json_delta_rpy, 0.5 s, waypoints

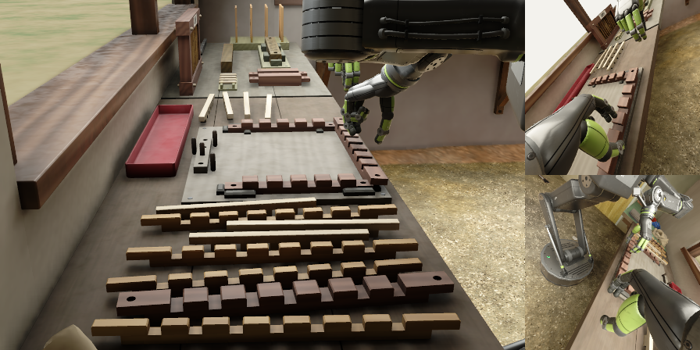R 441 -386 83, 0 0 -100, -35 94 0, 43, tips 15 18 124, 24 75 125, 7 76 125, -10 40 66, -21 39 59. L 350 -84 50, 8 -8 -99, -87 49 -11, 43, tips 15 -18 124, 23 -75 125, 6 -75 125, -10 -40 66, -22 -39 59. Base. Camera 220 1016 378, 28 -89 -36, -95 -30 -1

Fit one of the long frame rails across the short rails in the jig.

{"right": {"position": {"x": -0.1, "y": 0.1, "z": 0.1}, "rotation": {"roll": -0.1, "pitch": 0.0, "yaw": 0.0}, "grip": 0.45, "thumb": {"thumb_x": 0.0, "thumb_y": -0.4, "thumb_z": 0.1}, "middle": {"middle_x": 0.0, "middle_y": -0.1, "middle_z": 0.0}, "ring": {"ring_x": 0.0, "ring_y": 0.1, "ring_z": -0.1}, "little": {"little_x": 0.3, "little_y": 0.0, "little_z": 0.0}}, "left": {"position": {"x": -10.3, "y": -10.9, "z": -0.6}, "rotation": {"roll": 2.7, "pitch": 2.9, "yaw": -33.7}, "grip": 0.45, "thumb": {"thumb_x": -0.1, "thumb_y": 0.7, "thumb_z": 0.2}, "index": {"index_x": 0.0, "index_y": -0.1, "index_z": 0.0}, "middle": {"middle_x": 0.0, "middle_y": -0.2, "middle_z": 0.0}, "ring": {"ring_x": 0.0, "ring_y": -0.1, "ring_z": -0.6}, "little": {"little_x": 0.2, "little_y": -0.1, "little_z": 0.0}}, "base": {"forward": 0.1, "left": 0.0, "turn_left": 0.0}}
